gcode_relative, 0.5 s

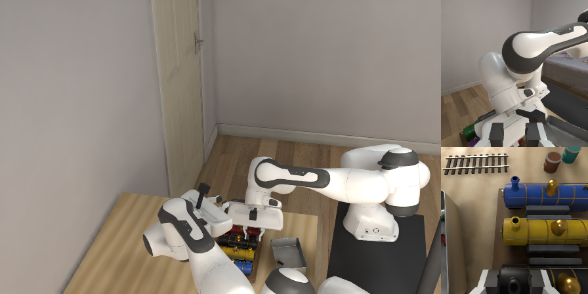R 432 37 63, -7 74 -67, 99 10 0, 26. L 523 111 261, -53 -85 1, -85 53 0, 20. Camera 169 1212 1248, 25 -79 -56, -96 -30 -2

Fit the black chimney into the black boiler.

T1 G91 G1 X0.3 Y-8.2 Z52.2
